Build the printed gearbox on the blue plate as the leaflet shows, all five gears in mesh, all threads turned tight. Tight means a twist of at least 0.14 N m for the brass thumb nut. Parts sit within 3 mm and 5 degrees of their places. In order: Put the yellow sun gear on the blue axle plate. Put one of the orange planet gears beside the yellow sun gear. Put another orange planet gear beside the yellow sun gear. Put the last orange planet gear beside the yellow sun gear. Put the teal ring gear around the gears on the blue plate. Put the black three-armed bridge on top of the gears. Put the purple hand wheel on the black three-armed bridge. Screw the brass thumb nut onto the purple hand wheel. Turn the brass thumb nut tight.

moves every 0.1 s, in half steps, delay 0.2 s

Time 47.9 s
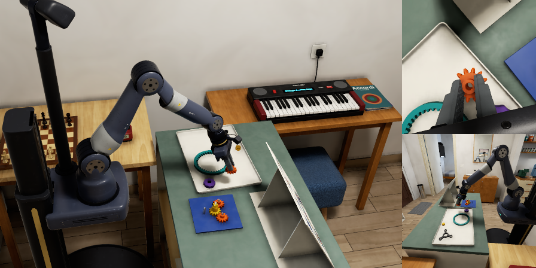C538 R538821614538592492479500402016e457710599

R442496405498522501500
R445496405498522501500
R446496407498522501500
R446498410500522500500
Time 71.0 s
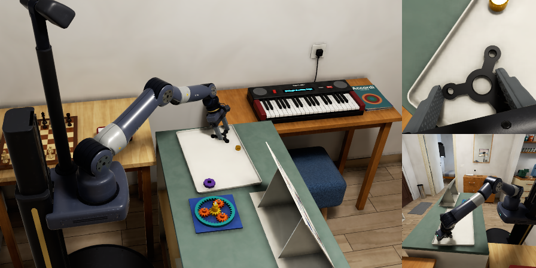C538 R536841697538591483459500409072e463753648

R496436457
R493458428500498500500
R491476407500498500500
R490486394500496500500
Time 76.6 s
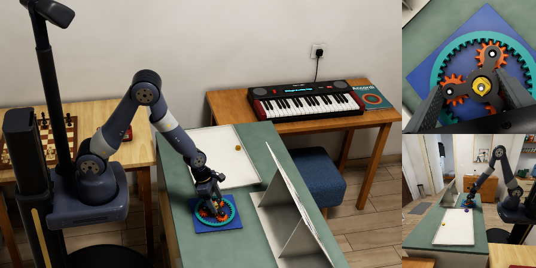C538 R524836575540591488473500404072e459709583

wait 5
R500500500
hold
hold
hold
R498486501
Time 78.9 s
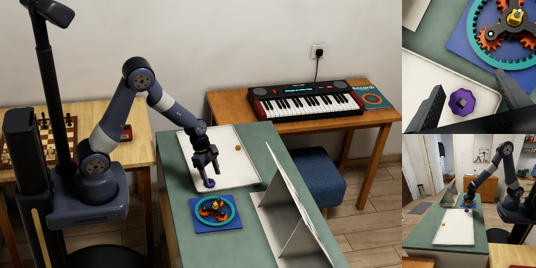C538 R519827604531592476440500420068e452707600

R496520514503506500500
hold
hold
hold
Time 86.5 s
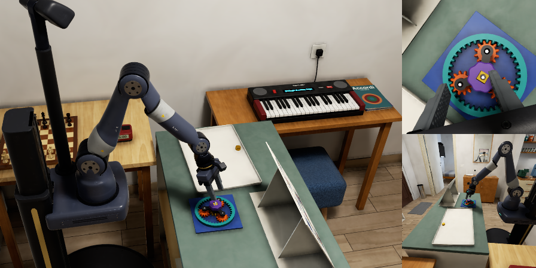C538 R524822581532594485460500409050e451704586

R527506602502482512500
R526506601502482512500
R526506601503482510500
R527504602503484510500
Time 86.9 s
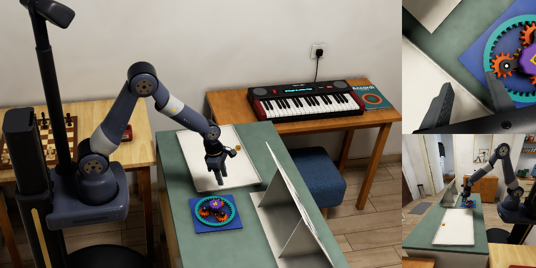C538 R530824603525596489472497404044e457709595

R527504602503484510500
R526506601502482512500
R526506601503482513500
R527504602505482512500
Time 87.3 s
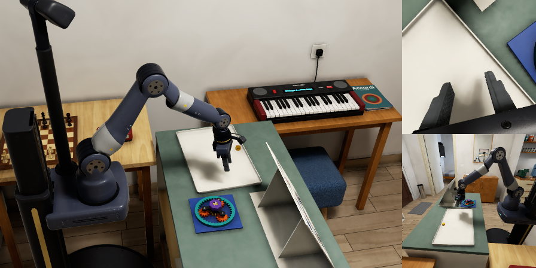C538 R537825625518598493484496401044e464716605

R526504601503482510500
R525504599503484510500
R526506601503484510500
R526508598503484510500
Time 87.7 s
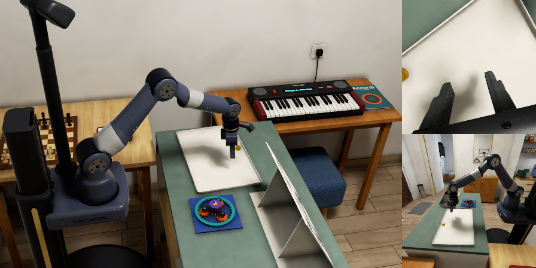C538 R542826644511599497496497400044e469724613

R524524592503484510500
R522538583502486509500
R516542560502488506500
R508534535503494503500
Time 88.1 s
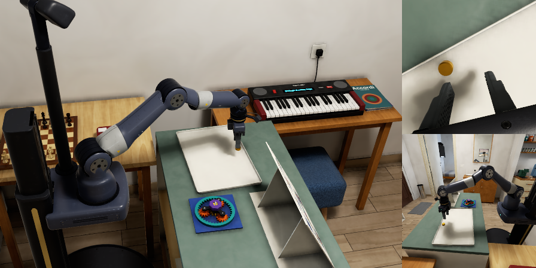C538 R548830665502600499508499400044e477741624

R503516513
R501504504
R502498499
R500498497500498500500
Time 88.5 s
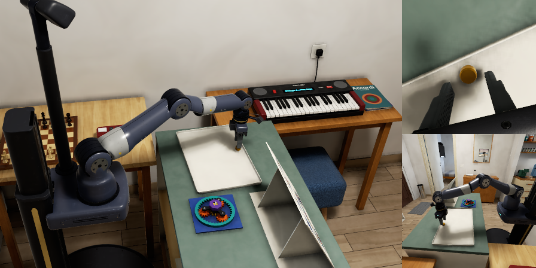C538 R550836673500600500512500401044e481756629

hold
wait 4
R499498496
hold
hold
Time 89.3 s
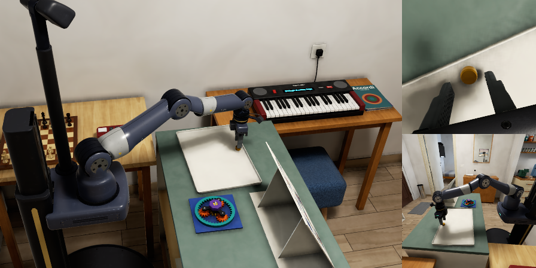C538 R550836672500600500513500401044e481756629

hold
R499504498500500500492
R499512498
R497522500502502499500
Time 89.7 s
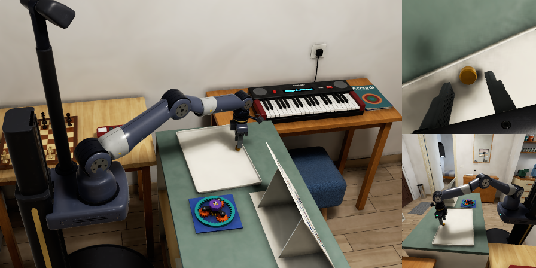C538 R550836672500600500513500401043e481756629

R497528500
R499524498
R499516498
R499506498
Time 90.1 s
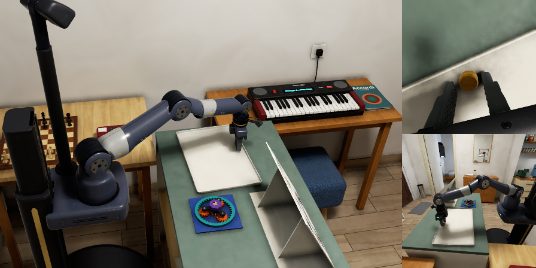C538 R550842672500600500512500401036e481758629

hold
hold
R500498497500500500464
hold
hold
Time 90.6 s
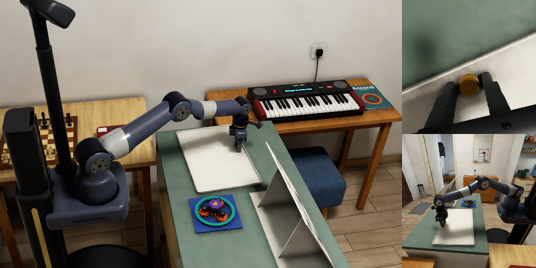C538 R550843673500600500512500401036e482759630

hold
hold
hold
R499484498
R499466498
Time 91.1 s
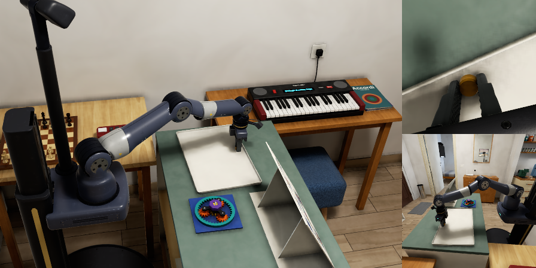C538 R550843672500600500512500401023e482759630

R497442497
R495426491
R486430470500504500500
R477446447500506500500
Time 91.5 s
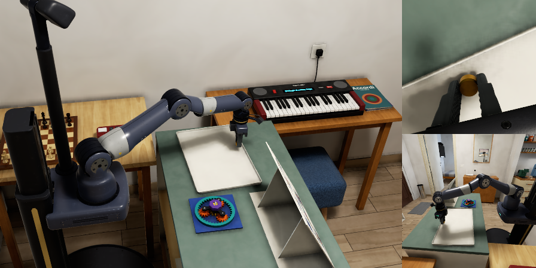C538 R550833672500600500512500401023e480753628

R468466423500510500500
R462482410500512500500
R460490401500512500500
R459492399500512500500
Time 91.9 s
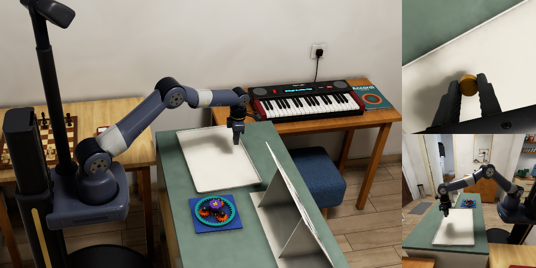C538 R543825657501600500505500400023e475735620

R461492400498512501500
R464492400498512501500
R467494400498512501500
R468494402500514500500
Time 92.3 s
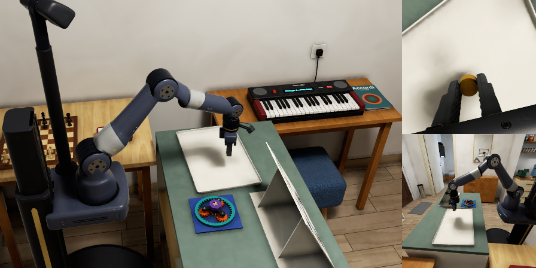C538 R536824638501600500497500400023e470724611

R471492402500514500500
R473492401500512500500
R474494402498512501500
R475494401498512501500
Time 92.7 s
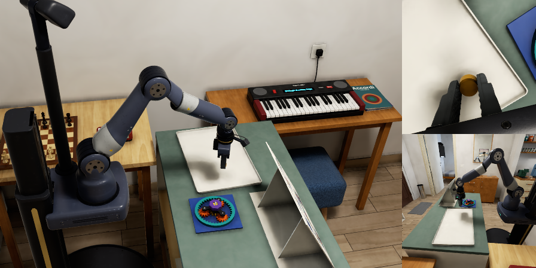C538 R529823614501600501486501401023e463714597

R480492403500512500500
R480492403500514500500
R482494406498512501500
R485496406498512501500
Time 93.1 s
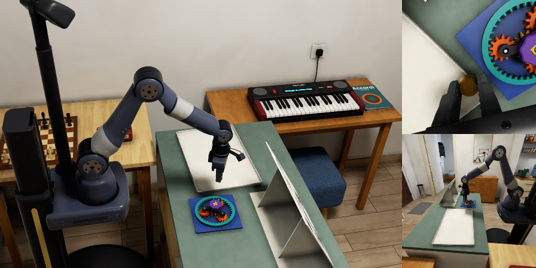C538 R524822594500600501477501403023e459710588

R487500415500512500500
R490506428500510500500
R495516453
R497522474
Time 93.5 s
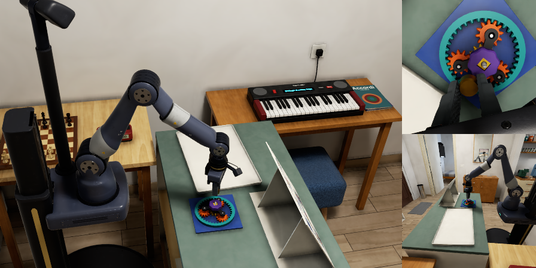C538 R521822575500600501469501405023e458709579

R497514490500502500500
R497504497499502498500
hold
hold
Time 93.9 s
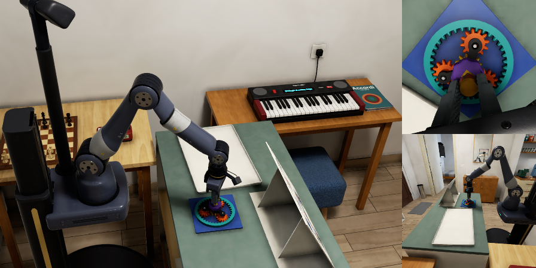C538 R521825572500600501467501406023e460710578

hold
hold
hold
R498498501
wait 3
R500502500
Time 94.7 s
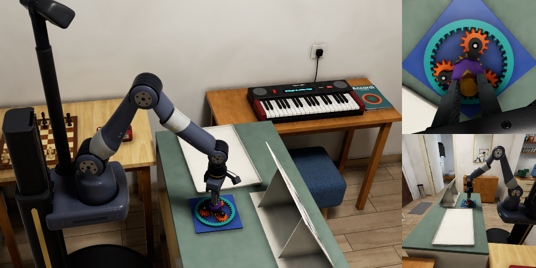C538 R521825572500600500467500405023e459710578

R502506499
R502508499
R502508499
R500508500
R499508498
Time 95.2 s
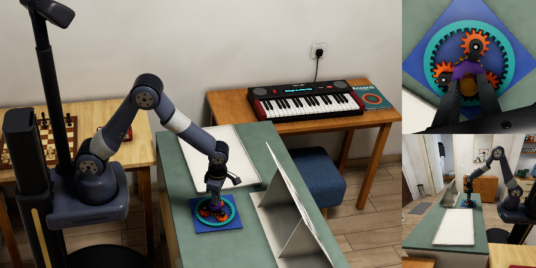C538 R521827572500600500467500405023e460710578

R497508500
R500510500
R500508500
R499498498
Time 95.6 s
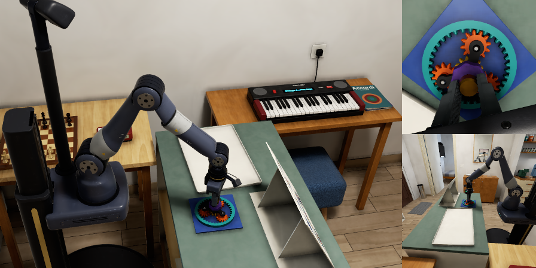C538 R521829572500600500467500405024e462711578

hold
hold
hold
hold
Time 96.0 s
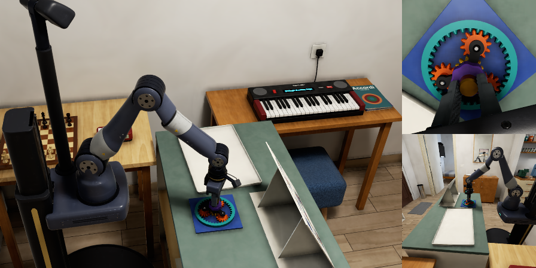C538 R521829572500600500467500405023e462711578

hold
R500498500500542500500
R500498500500586500500
R500498500500602500500
R500498500500604500500
R499498498500604500500
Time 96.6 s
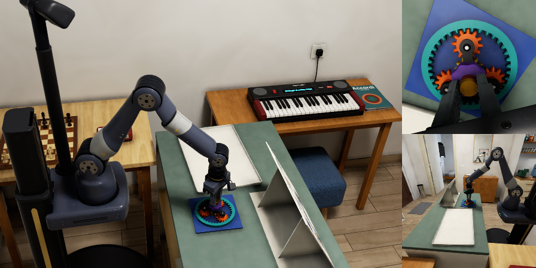C538 R521829572500600500433500426023e462711578

R499498498500602500500
R499498498501604502500
R499498498501604502500
R499498498500604500500
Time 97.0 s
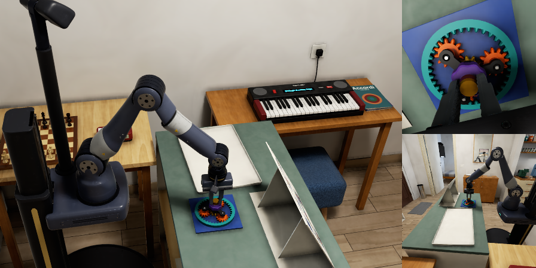C538 R521829572500600500400500505023e462711578

R499498498498604501500
R499498498501604502500
R499500498501602502500
R499500498500602500500
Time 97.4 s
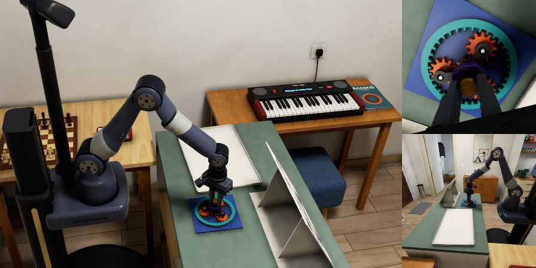C538 R521829572500600500425500567023e462711578

R499500498500602500500
R499500498501604502500
R499500498501606502500
R499500498500604500500
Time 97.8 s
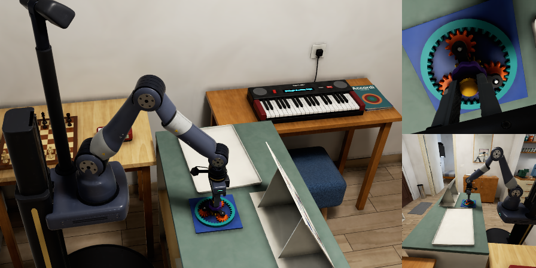C538 R521829572500600500502500600023e462711578

R499500498500602500500
R499500498500604500500
R499500498500606500500
R500500500500602500500
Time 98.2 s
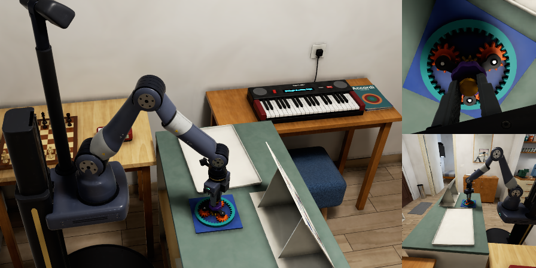C538 R521829572500600500573500569023e462711578

R500500500500602500500
R500500500501604502500
R500500500501606502500
R500500500500604500500
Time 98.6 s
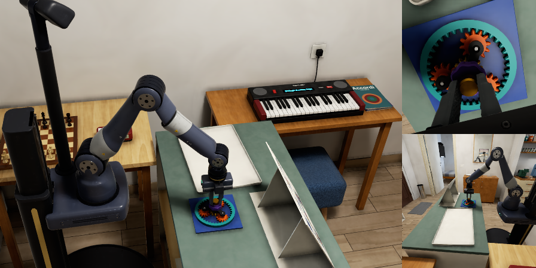C538 R521829572500600500600500509023e462711578

R500500500500602500500
R500500500500604500500
R500500500500604500500
R500500500501604502500
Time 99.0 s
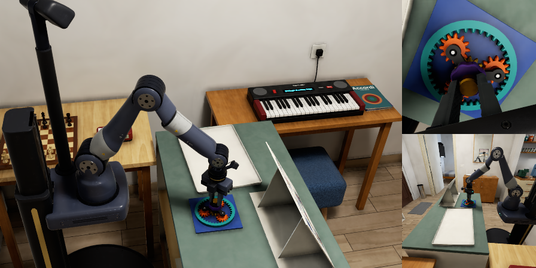C538 R521829572500600500577500436023e462711578

R500500500501598502500
R500500500500560500500
R500500500500522500500
hold
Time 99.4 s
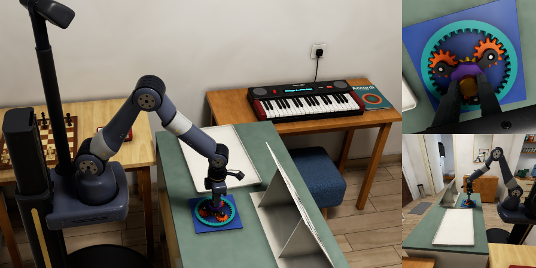C538 R521829572500600500514500401023e462712578

hold
R500500500500500500510
R500500500500500500507
hold
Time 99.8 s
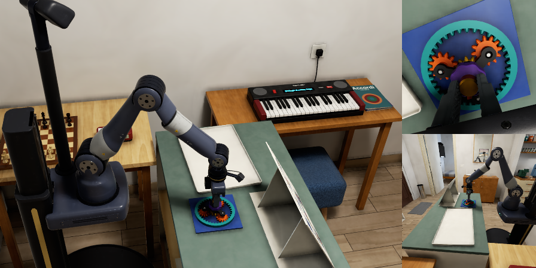C538 R521829572500600500512500401026e462712578

hold
R497498500500492500500
R499498498500456500500
R499498498500418500500
R499500498502400499500
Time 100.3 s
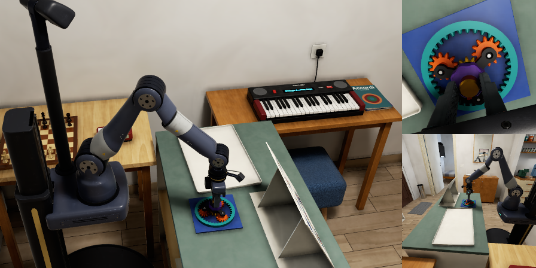C538 R521829572500600500514500401030e462712578

R497500500502396499500
R497498500500396500500
R500498500500396500500
R500500500500396500500
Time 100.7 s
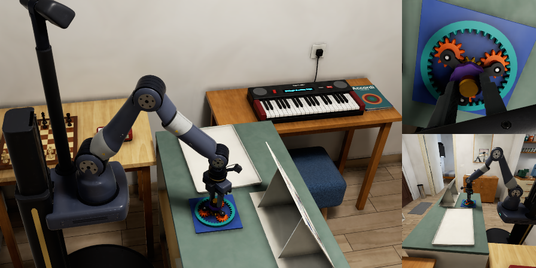C538 R521829572500600500580500440030e462712578

R499500498500396500500
R497498500502396499500
R497498500502398499500
R499500498500396500500
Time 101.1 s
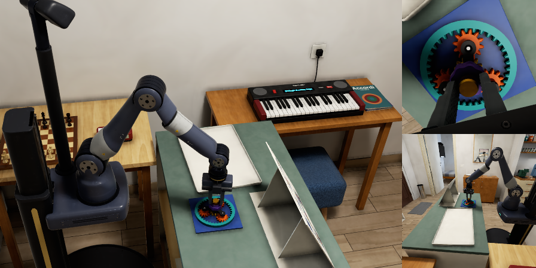C538 R521829572500600500599500513030e462712578

R500500500500396500500
R500498500502396499500
R499498498502396499500
R499498498499398498500
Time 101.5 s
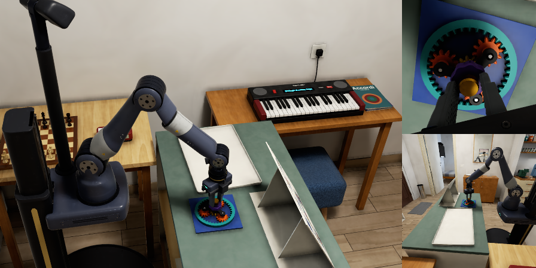C538 R521829572500600500569500573030e462712578

R497500500499398498500
R497500500500396500500
R499498498500396500500
R500498500500396500500
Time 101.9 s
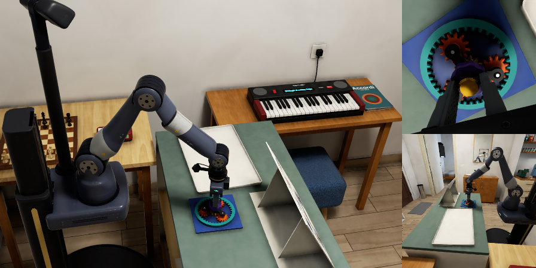C538 R521829572500600500488500599030e462712578

R498498501500396500500
R497500500500396500500
R499500498502396499500
R499500498502396499500
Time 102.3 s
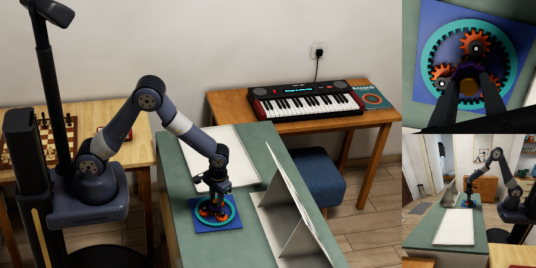C538 R521829572500600500428500569030e462712578

R500498500499398498500
R500498500499396498500
R497498500500396500500
R497500500500396500500
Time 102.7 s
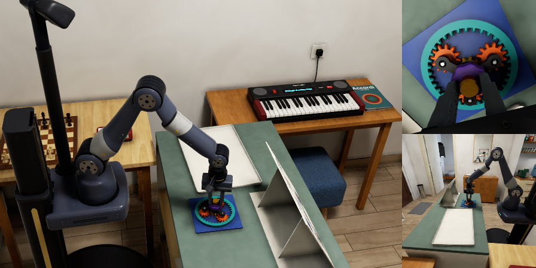C538 R521829572500600500401500489030e462712578

R499500498502396499500
R499500498502396499500
R499498498500402500500
R498498501500440500500
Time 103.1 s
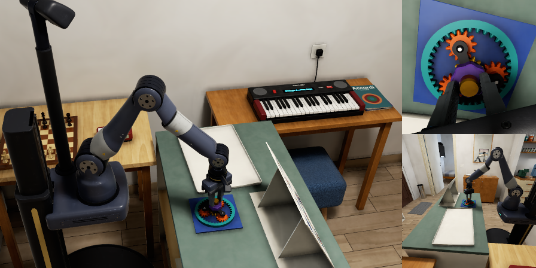C538 R521829572500600500430500429030e462712578

hold
hold
R499498498500500500469
hold
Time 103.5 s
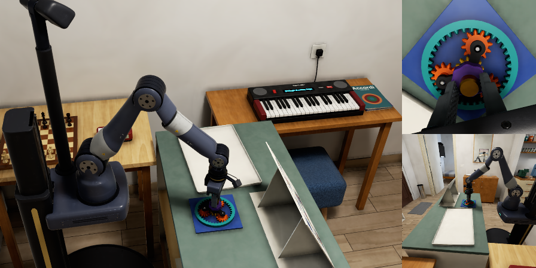C538 R521829572500600500469500405030e462712578

hold
hold
R499500498500508500500
R499500498500544500500
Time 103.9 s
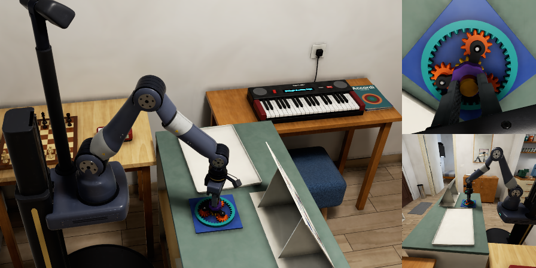C538 R521829572500600500470500405024e462712578

R499500498500582500500
R500500500500600500500
R500500500498602501500
R500500500498604501500
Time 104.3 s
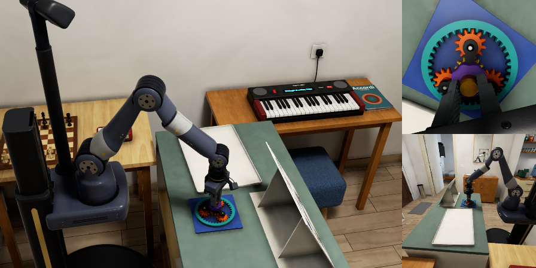C538 R521829572500600501434500425024e462712578

R499500498500606500500
R499500498500604500500
R499500498498604501500
R500500500498604501500
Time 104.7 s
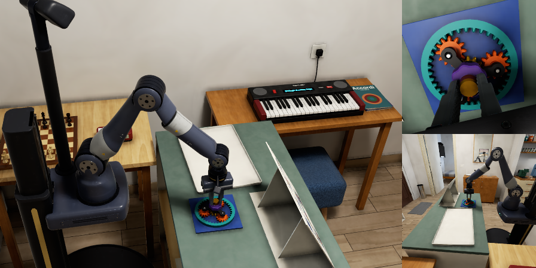C538 R521829572500600501401500484024e462712578

R500500500500604500500
R500500500501602502500
R500500500501604502500
R500500500500604500500
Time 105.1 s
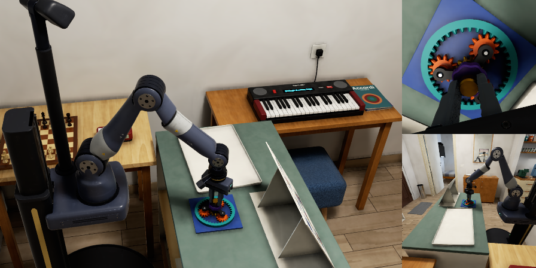C538 R521829572500600500424500565024e462712578

R500500500500604500500
R500500500500604500500
R500500500500604500500
R500500500500604500500
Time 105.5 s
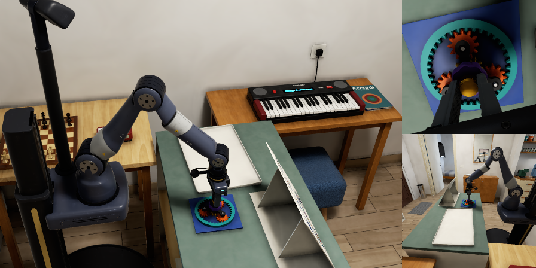C538 R521829572500600500492500600024e462712578

R500500500500604500500
R499500498500604500500
R499500498500604500500
R499500498500604500500
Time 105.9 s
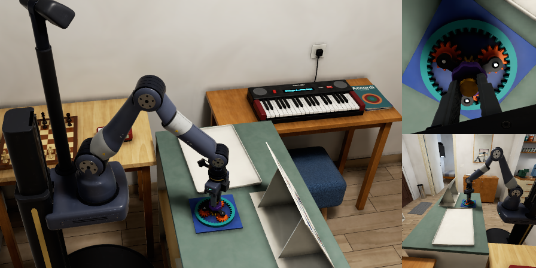C538 R521829572500600500565500576023e462712578

R500500500500604500500
R500500500501604502500
R499500498501604502500
R499500498500604500500
